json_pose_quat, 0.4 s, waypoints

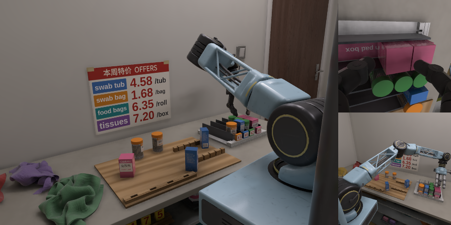R 634 -544 111, -34 2 -94, -94 6 34, 63, tips 0 -44 176, 30 114 165, 0 42 178, -30 114 165. Camera -156 552 499, 76 -58 -28, -61 -79 -4
{"arm": {"position": [0.634, -0.544, 0.111], "rotation": [0.119, 0.672, -0.720, -0.127], "gripper": 0.063, "thumb": [0.000, -0.044, 0.176], "index": [0.030, 0.114, 0.165], "middle": [0.000, 0.042, 0.178], "ring": [-0.030, 0.114, 0.165]}}

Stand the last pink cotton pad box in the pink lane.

{"arm": {"position": [0.634, -0.497, 0.153], "rotation": [0.109, 0.696, -0.697, -0.131], "gripper": 0.064, "thumb": [0.000, -0.045, 0.176], "index": [0.030, 0.124, 0.157], "ring": [-0.030, 0.124, 0.157]}}
